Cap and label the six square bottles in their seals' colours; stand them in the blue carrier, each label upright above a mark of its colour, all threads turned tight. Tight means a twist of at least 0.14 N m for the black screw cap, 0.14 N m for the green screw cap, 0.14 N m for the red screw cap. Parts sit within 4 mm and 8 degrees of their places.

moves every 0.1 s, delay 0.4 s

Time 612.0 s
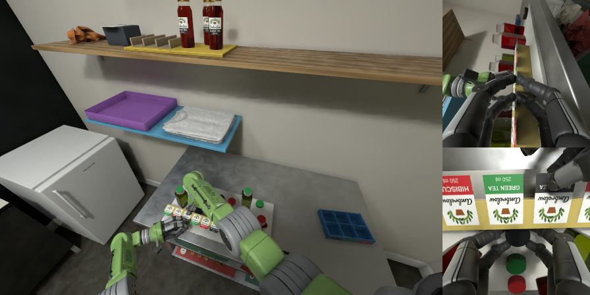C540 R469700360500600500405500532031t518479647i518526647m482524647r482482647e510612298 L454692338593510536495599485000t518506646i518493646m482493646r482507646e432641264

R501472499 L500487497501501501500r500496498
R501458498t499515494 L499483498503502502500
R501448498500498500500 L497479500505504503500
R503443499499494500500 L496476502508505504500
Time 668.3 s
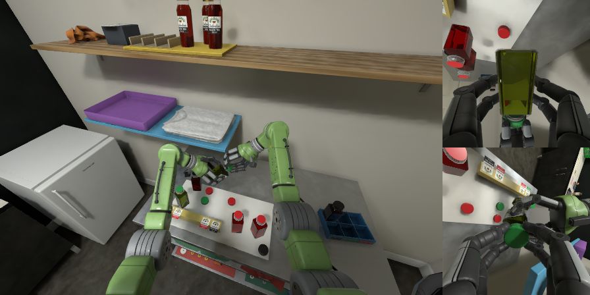C540 R507634377434575500426434514020t519483646i518518646m482520646r482480646e547609303 L495646377572566519484489598046t518530646i518468646m482469646r482531646e448625290

R500498499480523499500i503473488m503469484r503532484
R500499499482521499500i503473488m503469484r503531484
R500499499488515499500i503473488m503469484r503531484
R500499498495507499500i503473488m503469484r503531484
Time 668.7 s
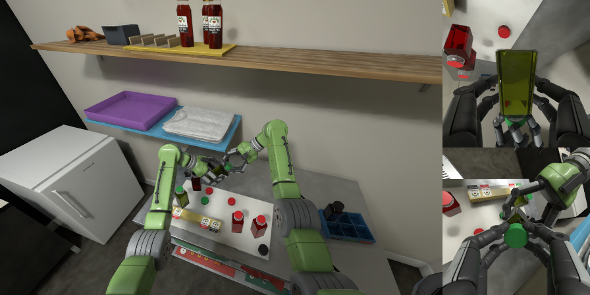C540 R507634377434575499437446557020t519482646i518518646m482520646r482481646e547606303 L495646377572566519484489598046t518530646i518468646m482469646r482531646e448625290

Ri503474488m503469484r503531484
Ri503473488m503469484r503531484
Ri503473488m503469484r503531484
Ri503473488m503469484r503531484
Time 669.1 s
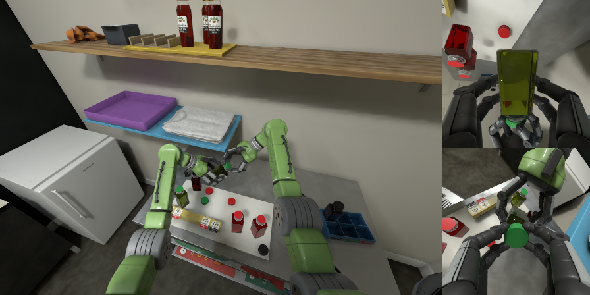C540 R507634377435576498454462580020t518482646i518518646m482520645r482481645e547603302 L495646377573566518485490598046t518531646i518469646m482469645r482531646e448625290

Ri503473488m503469484r503531484 L499498499
Ri503473488m503469484r503531484 L499497499
Ri503473488m503469484r503530484
Rt499520491i503473488m503469484r503530484
Ri503473488m503469484r503530484 L499498499
Ri503473488m503469484r503530484
Ri503473488m503469484r503530484 Lt500484496i500522495m500521495r500477494
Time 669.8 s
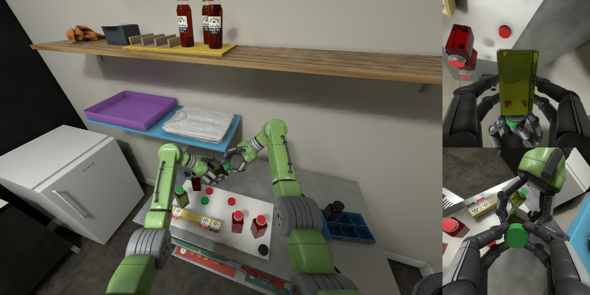C540 R507634377435576499453462580020t518482646i518518646m482520645r482482645e547603302 L495646377573566518485490598046t518531646i518469646m482469645r482531646e448625291

Ri503473488m503469484r503530484 Lt500496499i500505499m500505499r500494499
Ri503473488m503469484r503530484 Lt500501500i500499500m500499500r500501500
Ri503473488m503469484r503530484 Lt500501500i500499500m500499500r500501500
Ri503473487m503469484r503531484 Lt500501500i500499500m500499500r500501500
Ri503472487m503469484r503530484 Lt500502500i500498500m500499500r500502500
Ri503472487m503469485r503530484 Lt500506499i500494500m500494500r500507499
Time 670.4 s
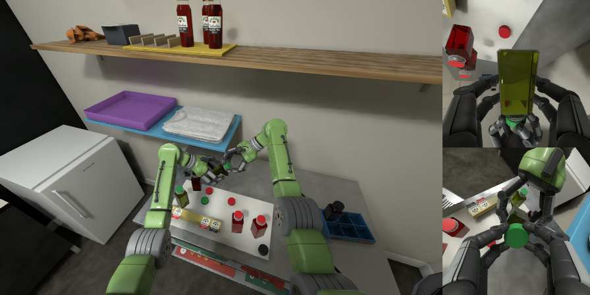C540 R507634377435576499454462580020t518482646i518518646m482520645r482481645e547603302 L495646377573567518485490598047t518532647i518468646m482469646r482532647e448625291

Ri503472487m503469485r503530484 Lt500506499i500493500m500493500
Ri503472487m503469485r503530485 Lt500504500i500496501m500495501
Ri503472487m503469485r503530485 Lr500502500
Ri503472487m503469485r503530485 L498498498
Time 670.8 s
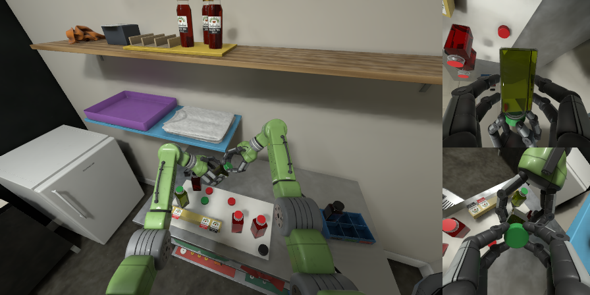C540 R507634377435576499454462581021t518482646i518519646m482519645r482481645e547603302 L495645377572567519484489598052t518534647i518466646m482466646r482534647e448625290

Ri503472487m503469485r503530485 L493493496
Ri503472487m503469485r503530485 L485486494499499499500
Ri503472487m503469485r503530485 L476482491495495497500
R502498498499502500500i503472487m503469485r503530485 L469482487489488493500
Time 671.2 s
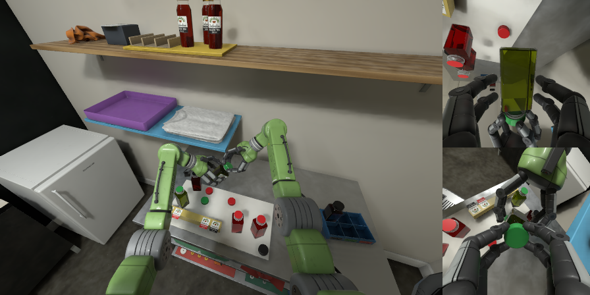C540 R507634377435576499454463581021t518482646i518519646m482519645r482481645e547603302 L494645377572567519484489598064t518540647i518460647m482459647r482540646e448625290

R509498496496506499500i503472487m503469485r503530485 L466491483480479486500
R519497494493511498500i503472487m503469485r503530485 L465499480472471480500
R531496492489517497500i503472487m503469485r503530485 L467505478465467475500
R541497490486523496500i503472487m503469485r503530485e514497492 L468508478462467472500e492507483
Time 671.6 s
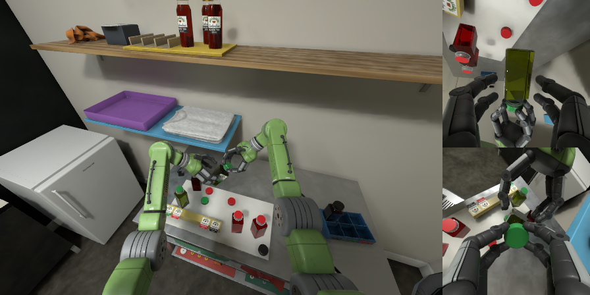C540 R507634377435576499454463581021t518482646i518519646m482519645r482481645e546603302 L487640374573565520478494597064t518540647i518460647m482460647r482540646e446624289

R548497489483527495500i503472487m503469485r503530485e509501495 L469509478461468470500e491512469
R551497489483529495500i503472487m503469485r503530485 L469510478461469470500
R551497489483529495500i503472487m503469485r503530485 L469511478460471468500
R551497488483530495500i503472487m503469485r503530485 L470509480461475468500
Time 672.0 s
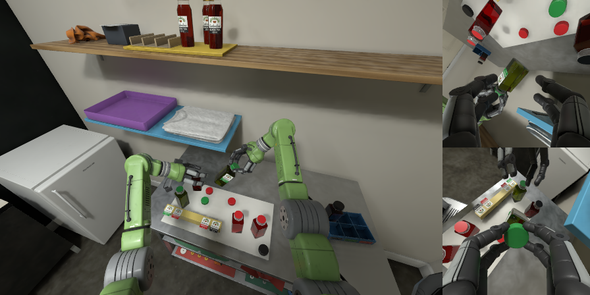C540 R519634375439579502474478594021t518482646i518519646m482519645r482481645e551602299 L472640366582550529445551566064t518540647i518460647m482460647r482540646e439629276

R551497489483531495500i503472487m503469485r503530485 L473508481465479470500
R551497489483531495500i503472486m503469485r503530485 L478507484471483475500
R551497489484531496500i503472486m503469485r503530485 L485505489480488482500
R551497488485531496500i503472486m503470485r503530485 L492503494488494489500
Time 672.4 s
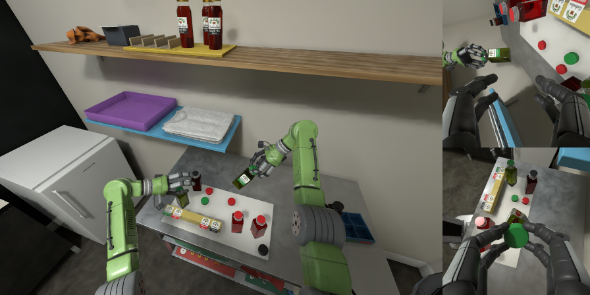C540 R537633372446584506510499600021t518482646i518519646m482519645r482481645e556602295 L460644359585534540459591510064t518540647i518460647m482460647r482540646e437633265

R551497488486531495500i503472486m503470485r503530485e515491497 L497501497495498495500
R551496489486532495500i503472486m503470485r503530485e516495499 L499500498
R551496489487532495500i503472486m503470485r503530485e517495501 L500499498500500500500
R551496489488532496500i503472486m503470485r503530485e517495502 L500499499
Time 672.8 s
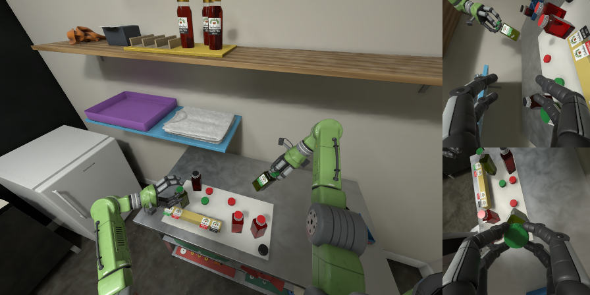C540 R559633368454589508553520582021t518482646i518519646m482519645r482481645e562595292 L452646354585523548492595469064t518540647i518460647m482460647r482540646e437634257

R550497488488533496500i503472487m503470486r503530486e517495502
R550496488488533495500i503472487m503470486r503530486e517494503
R550496489489533495500i503472486m503470485r503530485e518493503
R550497489490533495500i503472487m503470486r503530485e519494503
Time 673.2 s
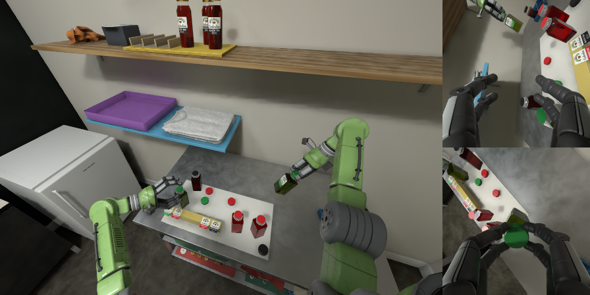C540 R583632363465593509587529539021t518482646i518519646m482519645r482481645e571592290 L451646354585522548495594466064t518540647i518460647m482460647r482540646e437634257

R550497489490534495500i503472487m503470486r503530485
R550496489491534494500i503472487m503470486r503530485
R550496489492534494500i503472487m503470486r503530485e520494505 Le500499501
R550496489493533494500i503472487m503470486r503530485e522496505
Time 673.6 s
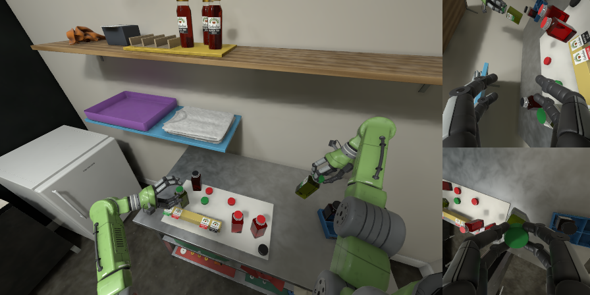C540 R602631359474596508596527495021t519482646i518518646m482519645r482481645e577589291 L451646354585522548495594466064t518540647i518460647m482460647r482540646e437634257

R550497489493533494500i503472487m503470486r503530485e522494505
R548500490493533494500i503472487m503470486r503530485e522493506 Le499500501
R545507490494532494500i503472487m503470486r503530485e520497506 Le499498501
R539516491496527494500i503472487m503470486r503530485e517503504 Le500497501
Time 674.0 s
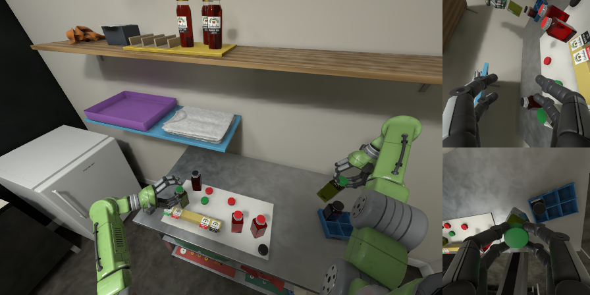C540 R624630355483599505583517447021t519482646i518518646m482519645r482481645e585585292 L451645354585522548494594466064t518540647i518460647m482460647r482540646e437633257

R527530494497519495500i503472486m503470485r503530485
R515541496499511496500i503472486m503470485r503530485
R505547498500505497500i503472486m503470485r503530485
R500545499i503472487m503470486r503530485
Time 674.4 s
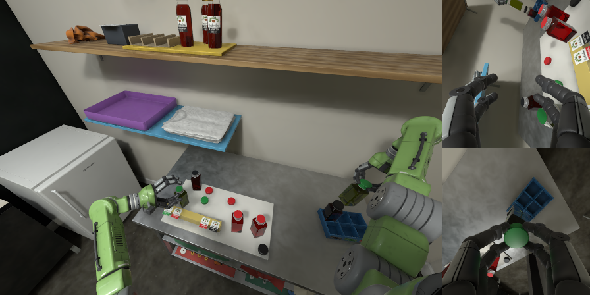C540 R644632350492600500551505414021t519482646i518518646m482519645r482481645e595582295 L451645354585523548494594466064t518540647i518460647m482460647r482540646e437633257

R498536500i503472487m503470486r503530485
R498524500i503472487m503470486r503530485
R498511500i503472486m503470485r503530485
Ri503472486m503470485r503530485
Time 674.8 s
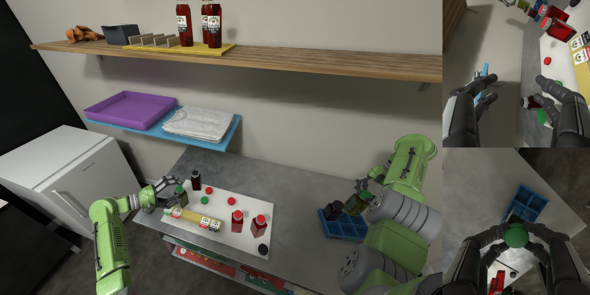C540 R651652349495600499537501407021t519482646i518518646m482519645r482481645e599591295 L451645354585523548494594466064t518540647i518460647m482460647r482540646e437632257

Ri503472486m503470485r503530485
Ri503472487m503470486r503530485
Ri503472486m503470486r503530485
Ri503472486m503470486r503530485
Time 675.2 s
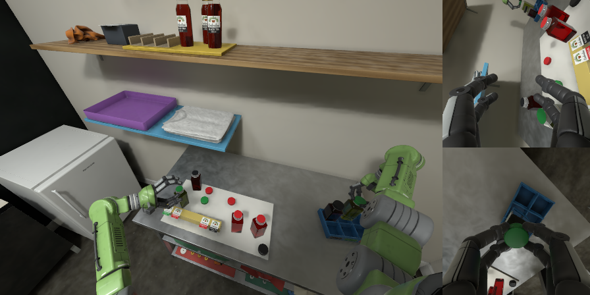C540 R651659349496600499538501407021t519482646i518518646m482519645r482481645e598595295 L451645354585523548494594466064t518540647i518460647m482460647r482540646e437633257

R497498499i503472486m503470486r503530485 L498500499
Ri503472486m503470486r503530485
Rt499521490i503472486m503470486r503530485
Ri503472486m503470486r503530485
R499497499i503472486m503470486r503530485
Ri503472486m503470486r503530485 Lt500499500i500501500m500501500r500499500
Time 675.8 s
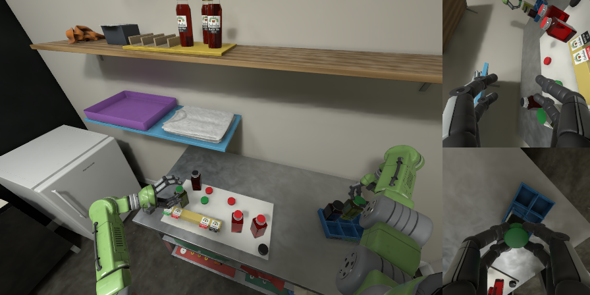C540 R650659349496600499538501408021t519482646i518518646m482519645r482481645e598595295 L451645354585523548494594466064t518540647i518460647m482460647r482540646e437632257

R498500499500498499500i503471486m503470486r503530485 Lt500493500i500507500m500507500r500493500
R498505499500496497500i503471486m503470486r503530485 Lt500488500i500512500m500512500r500488500
R498508499500496497500i503471486m503470486r503530485 Lt500488500i500512500m500512500r500488500
R499509498500497498500i503471486m503470486r503530485 Lt500488500i500513500m500512500r500488500
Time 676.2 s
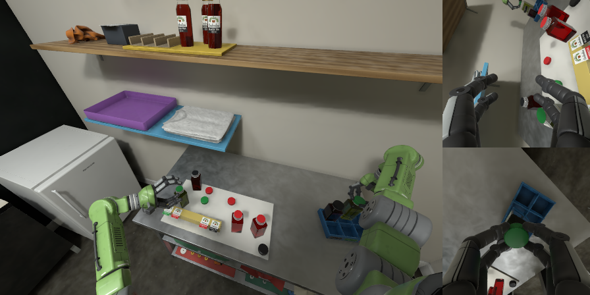C540 R650659350496600499538501408020t519482646i518518646m482519645r482481645e598595295 L451645354585522548494594466063t518540647i518460647m482460647r482540646e437633257

R499508498i503471486m503470486r503530485 Lt500488500i500513500m500512500r500488500
R499507498i503471486m503470486r503530485 Lt500492500i500508500m500512500r500488500
R499504499i503471486m503470486r503530485 Lt500495500i500506499m500506500r500495500
Ri503471486m503470486r503530485 Lt500497500i500504500m500505500r500495500
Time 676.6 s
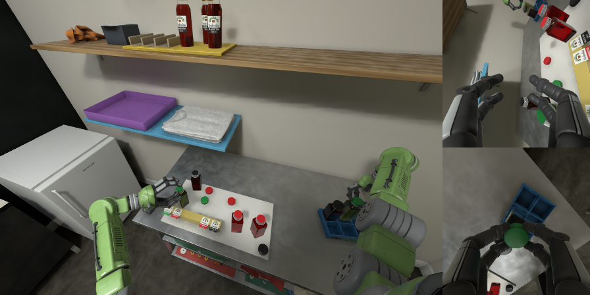C540 R650662350499600499542500409020t519482646i518518646m482519645r482481645e597598295 L451645354585522548494594466040t518527647i518472647m482471647r482529647e437633257

Ri503471486m503470486r503530485 Lt500496499i500507498m500505498r500496499
Ri503471486m503470486r503530485 Lt500499500i500501500m500501500r500499500
Ri503471486m503470486r503530485 Lm500501500r500499500
R499500499i503471486m503470486r503530485 Li500498501m500499501
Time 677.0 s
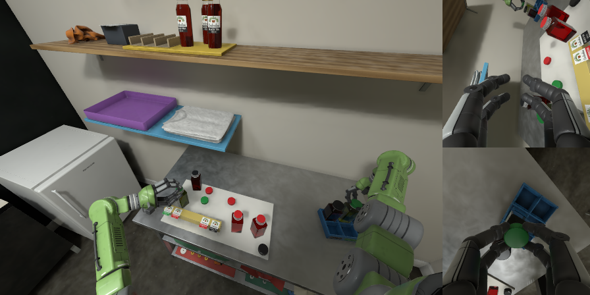C540 R650665350499600499543499410020t519482646i518518646m482519645r482481645e597599295 L451645354585523548494594466018t518517647i518483647m482483647r482518647e437633257

R499503499i503471486m503470486r503530485
R499507498i503471486m503470486r503530485
R498509498i503471486m503470486r503530485
R498509498i503471486m503470486r503530485
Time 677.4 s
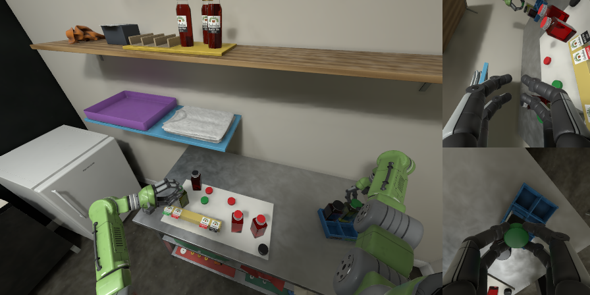C540 R650665350499600499543499410020t519482646i518518646m482519645r482481645e597599295 L451645354585522548494594466015t518515647i518485647m482485647r482516646e437633257

R498507499i503471486m503470486r503530485
R499504499i503471486m503470486r503530485
R499500499500500499500i503471486m503470486r503530485
Ri503471486m503470487r503530486
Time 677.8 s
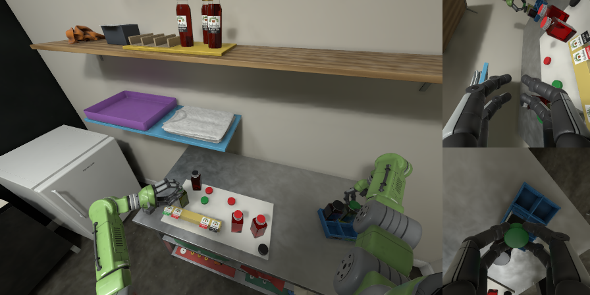C540 R650669350499600499543499410020t519482646i518518646m482519645r482481645e597600295 L451645354585523548494594466016t518516647i518484647m482484647r482515646e437633257

Ri503471486m503470487r503530486
Rt499518492i503474488m503473488r503527487
Rt499508497i501487496m501487496r501513496
Rt500499500i500500501m500500499r500500501
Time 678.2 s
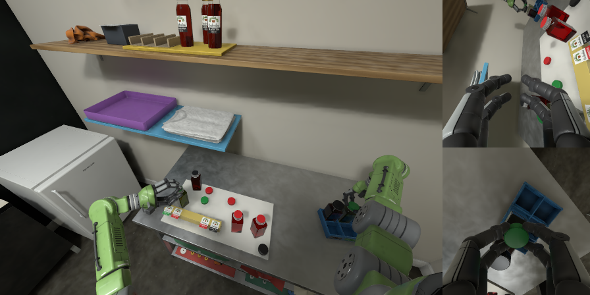C540 R650671350500600499543499410020t519483646i518518646m482519645r482481645e597601295 L451645354585522548494594466016t518516647i518484647m482484647r482515646e437633257

Rt500499500i500501500m500501500r500499500
Rt500499499i500501499m500501499r500499499
Rt500499500i500501499m500501500r500499499
Rt500497500i500503500m500503500r500497500
Rt500496500i500504500m500503500r500497500
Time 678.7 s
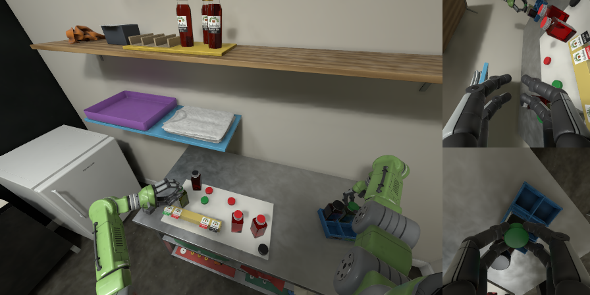C540 R650671350500600499543499410024t519481646i518520647m482521646r482480646e597601295 L451645354585522548494594466016t518516647i518484647m482484647r482515646e437633257

Rm500503500r500497500
Rt500499500i500501500m500500499
Rm500499500 L499500498
R499492499t499499500i500501500 L499503496
R499482499m500501501r500500501 L498508494501501500500
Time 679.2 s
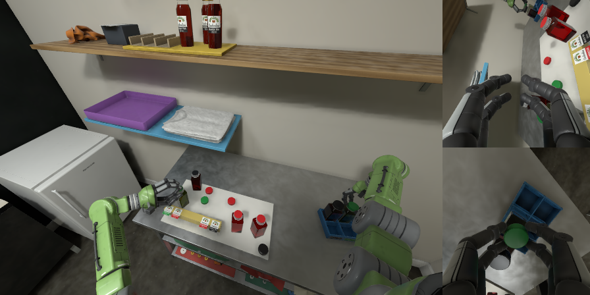C540 R650671350500600499543499410033t519476646i518525646m482525646r482475646e597601295 L451645354585522548494594466016t518516647i518484647m482484647r482515646e437633257

R494470500500496500500 L496513491502502499500
R486462500500490501500t500499500 L495517489503503499500
R469474504500477501500 L494522487503503499500
R450496507500461501500e470523497 L494526485503504500500e499502500
R438512509499451501500r500499500e480519498 L494529483504504499500e498505499
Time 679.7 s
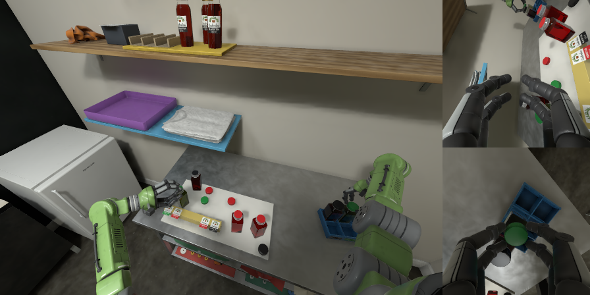C540 R650668350500600499543499410034t518475646i518525646m482525646r482475646e596600295 L451647353585522548494594466016t518516647i518484647m482484647r482515646e437633256

R435515510500448501500e463531495 L494531482504504499500e498503500
R435516510500448500500e479522497 L494533481504504499500e496507501
R434518509500447501500 L494533481504504499500
R435515510500447501500 L494530482505504499500
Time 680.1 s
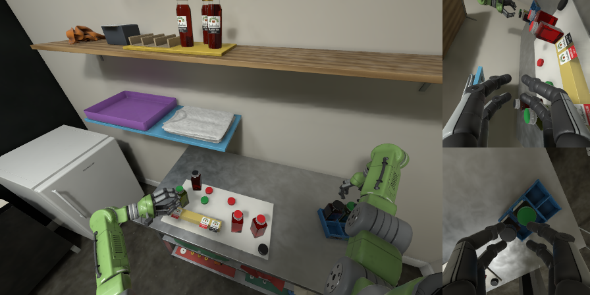C540 R639659352500600499569499428035t518474646i518525646m482526646r482475647e589603294 L449656348587520545494595471016t518516647i518484647m482484647r482515646e436635256

R435516509500448501500 L494530482504504499500
R436515510500448501500 L495526484504503499500
R436516510500448501500 L496522487503502499500
R436516510500448501500 L497517490502502500500
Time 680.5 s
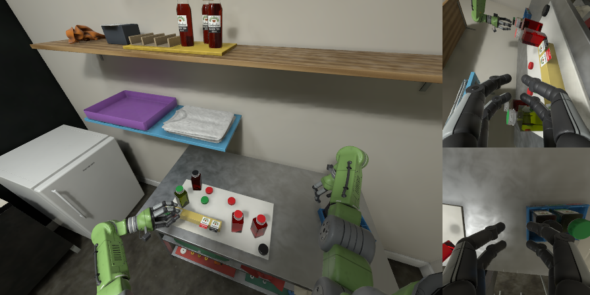C540 R609666357501600499600499504036t518474646i518525646m482526646r482474647e570615290 L447670339590514540494597478016t518516647i518484647m482484647r482515646e434638256

R437516510499449501500 L498514491502502500500
R437515510499449501500 L499508494
R437515510500449502500 L500503497
R437515509500448502500
